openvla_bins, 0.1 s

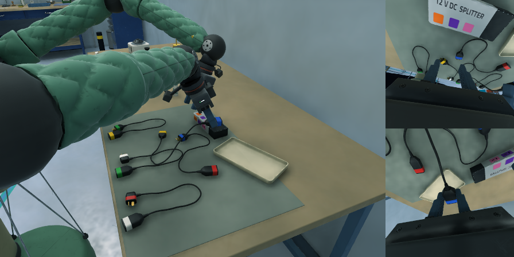R 59 -26 794, 42 72 55, -20 -52 83, 29. L -6 -93 938, -36 88 31, 48 46 -75, 46. Camera 532, -1 -85 -53

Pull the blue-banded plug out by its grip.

142 137 134 128 135 132 0 131 121 131 128 128 128 106
